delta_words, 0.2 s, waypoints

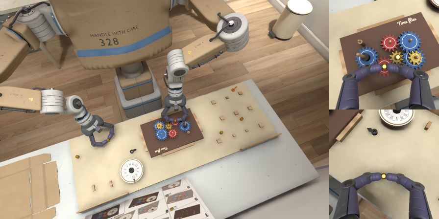R -265 807 247, 39 87 -31, -63 0 -77, 8, tips 0 -13 130, 0 11 131. L 35 791 329, 2 87 -50, -100 -1 -5, 9, tips 0 13 128, 0 -12 129. Base. Camera 1651, -2 90 44, 100 2 0

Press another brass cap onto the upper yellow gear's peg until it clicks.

R right 0 close 8t500504498i500492495 L right 1 up 4 away 1 tipaway 0 close 9t500493497i500513494 B500500500
